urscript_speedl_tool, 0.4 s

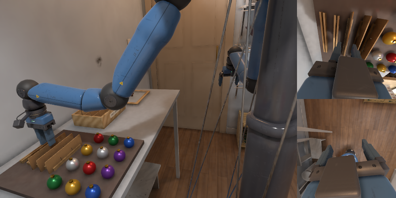R 493 396 1143, 3 94 34, 100 0 -9, 94. L -451 394 615, 0 100 0, 94 0 -34, 34. Base. Camera 477, -4 37 93, 100 9 0

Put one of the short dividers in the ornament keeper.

speedl(in_tool([0.000, 0.000, 0.000, 0.00, 0.00, 0.00]), a=5) # right
rq_move(0) # right
speedl(in_tool([-0.002, 0.001, 0.044, 0.00, 0.00, 0.00]), a=5) # left
rq_move(162) # left
set_base([0.000, 0.000, 0.000])
